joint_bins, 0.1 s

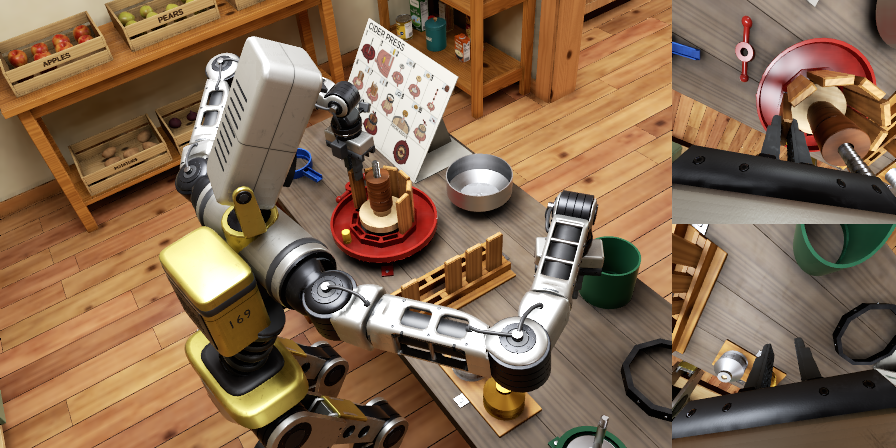R joints 99 69 -95 95 -86 93 -14, 441 -379 152, 0 1 -100, 65 -76 0, 30. L joints 111 47 -105 116 -77 85 76, 386 170 165, 0 0 -100, 15 -99 0, 10. Torso joints 349. Base. Camera -253 -817 1139, 36 63 -69, 78 -61 -16

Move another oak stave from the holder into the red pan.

128 128 128 128 128 128 128 70 125 128 127 129 125 126 129 0 128 128 128 128
